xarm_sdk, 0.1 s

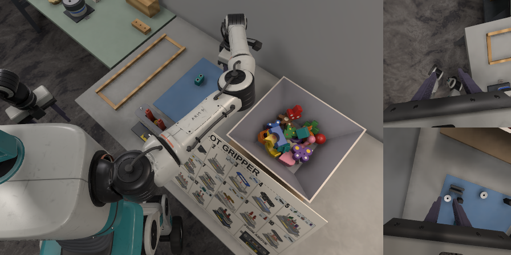R 549 -501 50, 0 0 -100, -83 55 0, 36. L 319 140 119, 0 0 -100, 67 -74 0, 70. Base. Camera -83 -388 900, 42 5 -90, -2 -100 -7
right.set_servo_cartesian([549.2, -500.6, 50.2, 179.8, 0.2, -123.4])
right.set_gripper_position(236)
left.set_servo_cartesian([319.2, 140.2, 119.3, -179.9, 0.0, 41.9])
left.set_gripper_position(463)
base.move(0.0, 0.0, 0.0)

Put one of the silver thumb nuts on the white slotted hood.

right.set_servo_cartesian([547.1, -501.0, 31.0, 180.1, -0.2, -123.9])
